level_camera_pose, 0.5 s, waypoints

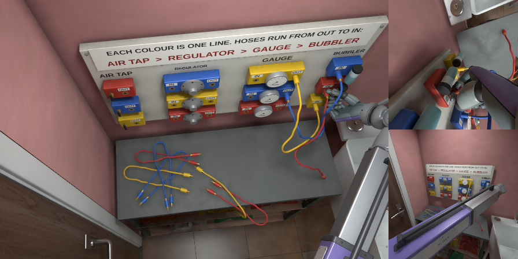R 420 929 532, -64 2 77, 0 100 -2, 0, tips 13 50 119, 14 72 123, 6 33 71, -8 29 64, -17 31 56. Base. Camera 1277, 0 92 40, 100 0 0
R605732383436502577500600498000t500500500i500500500m500500500r500500500l500500500 B500500500

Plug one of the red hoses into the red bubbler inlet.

R605733382436500577500600500001t507527482i508454482m500499499r500500499l501500501
